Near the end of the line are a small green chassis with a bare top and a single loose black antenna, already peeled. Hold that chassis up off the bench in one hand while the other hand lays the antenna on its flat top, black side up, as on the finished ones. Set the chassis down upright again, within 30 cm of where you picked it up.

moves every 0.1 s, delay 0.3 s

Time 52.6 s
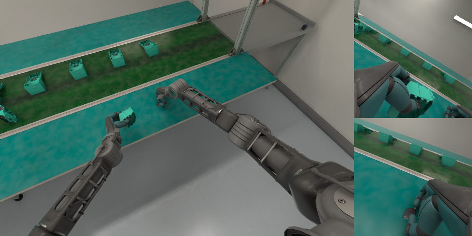C559 R472687385477596484455504589010t517529606i518564608m506544571r490541564e556622307 L441657348546546576586500448019t515471624i521438625m504436625r488431621e415617213

R506494494
R507493492t499494500
R508492492
R506494493
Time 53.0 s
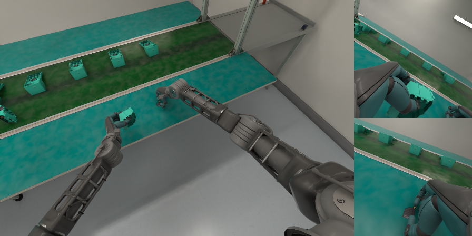C559 R474686384477596485455504589017t517524607i517569608m506543574r490540566e558622307 L441657348546546576586500448019t515471624i521438625m504436625r488431621e415617213

R504495496
R502497498
hold
hold
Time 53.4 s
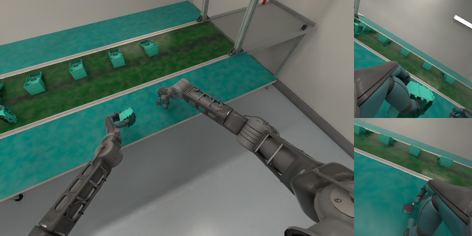C559 R477683381477596485455504589022t516521606i517572608m506543574r490540566e565624306 L441657348546546576586500448019t515471624i521438625m504436625r488431621e415617213

hold
R498501502
R496503503500500501500
R493505506
R491507508
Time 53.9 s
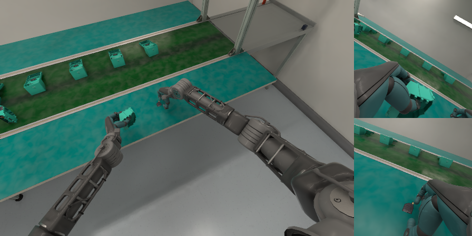C559 R477683381477596484455504589022t516521606i517572608m506543574r490540566e566624306 L441657348546546576586500448019t515471624i521438625m504436625r488431621e415617213

R490510509
R492512507
R496511504
R499508501
